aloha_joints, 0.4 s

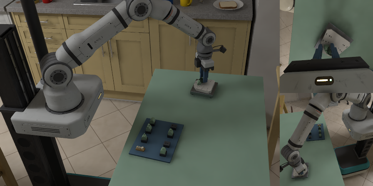R joints -32 56 74 0 50 5, 620 356 57, 0 1 -100, 45 -89 -1, 26. Torso joints 580. Base. Camera 657 -979 968, -21 77 -60, 98 21 -8
[-0.565, 0.986, 1.284, 0.008, 0.868, 0.093, 0.24, 0.580, 0.000, 0.000, 0.000]

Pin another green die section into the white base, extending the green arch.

[-0.522, 0.836, 1.500, 0.008, 0.801, -0.004, 0.24, 0.580, 0.000, 0.000, 0.000]
